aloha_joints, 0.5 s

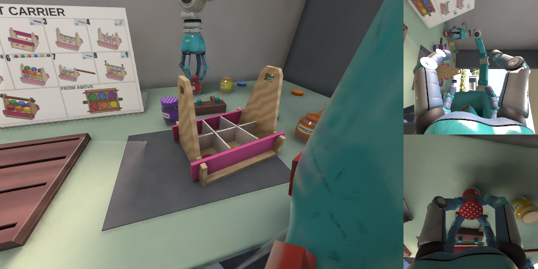R joints 88 74 -102 81 -71 68 1, 504 -443 49, -2 3 -100, -95 -30 1, 35, tips 0 -23 122, 24 0 121, 0 25 122, -25 0 122. L joints 21 34 -13 126 99 -50 -172, 387 80 215, 17 -98 0, 70 12 71, 91, tips 0 52 123, 52 0 123, 0 -52 123, -52 0 123. Torso joints 395. Base. Head -49 38. Camera 133 -64 183, 52 -60 -61, -75 -66 0
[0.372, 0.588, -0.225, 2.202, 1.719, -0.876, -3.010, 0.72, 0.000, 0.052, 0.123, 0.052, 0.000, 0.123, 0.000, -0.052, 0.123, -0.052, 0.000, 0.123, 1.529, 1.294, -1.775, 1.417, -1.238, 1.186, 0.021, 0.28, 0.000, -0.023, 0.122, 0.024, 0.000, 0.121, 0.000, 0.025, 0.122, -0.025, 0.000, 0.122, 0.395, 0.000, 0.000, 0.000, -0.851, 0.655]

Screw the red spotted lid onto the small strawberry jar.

[0.375, 0.587, -0.227, 2.200, 1.717, -0.876, -3.008, 0.73, 0.000, 0.052, 0.123, 0.052, 0.000, 0.123, 0.000, -0.052, 0.123, -0.052, 0.000, 0.123, 1.578, 1.310, -1.880, 1.464, -1.219, 1.093, 1.021, 0.16, 0.000, 0.009, 0.100, -0.018, 0.000, 0.090, 0.000, -0.019, 0.088, 0.018, 0.001, 0.088, 0.395, 0.000, 0.000, 0.000, -0.850, 0.655]
